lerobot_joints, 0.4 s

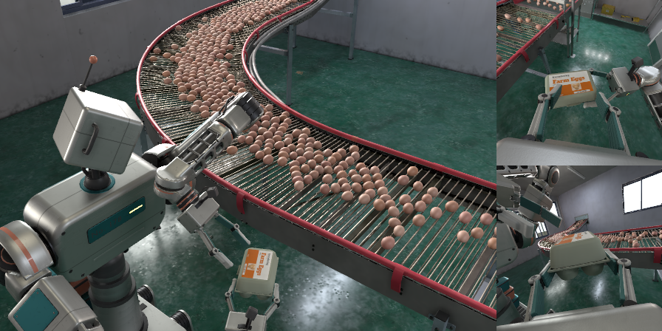R joints 72 0 -44 48 -85 107 -113, 581 121 1034, -50 87 0, 87 50 -1, 103. L joints 146 24 -103 129 -129 108 75, 511 122 1125, 73 16 -66, 16 -98 -6, 79. Torso joints 218. Camera 1212 -642 2061, -55 64 -53, 77 64 -2
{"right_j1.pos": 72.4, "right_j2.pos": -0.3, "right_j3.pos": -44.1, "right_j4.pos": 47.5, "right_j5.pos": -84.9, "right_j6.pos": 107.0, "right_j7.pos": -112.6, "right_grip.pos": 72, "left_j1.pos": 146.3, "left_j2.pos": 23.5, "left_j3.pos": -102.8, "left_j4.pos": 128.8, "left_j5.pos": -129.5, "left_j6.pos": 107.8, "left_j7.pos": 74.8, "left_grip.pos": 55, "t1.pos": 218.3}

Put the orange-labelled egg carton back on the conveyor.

{"right_j1.pos": 72.5, "right_j2.pos": -0.3, "right_j3.pos": -44.1, "right_j4.pos": 47.5, "right_j5.pos": -84.9, "right_j6.pos": 107.1, "right_j7.pos": -112.6, "right_grip.pos": 69, "left_j1.pos": 143.4, "left_j2.pos": 41.7, "left_j3.pos": -100.0, "left_j4.pos": 133.8, "left_j5.pos": -123.6, "left_j6.pos": 94.1, "left_j7.pos": 53.1, "left_grip.pos": 68, "t1.pos": 218.3}
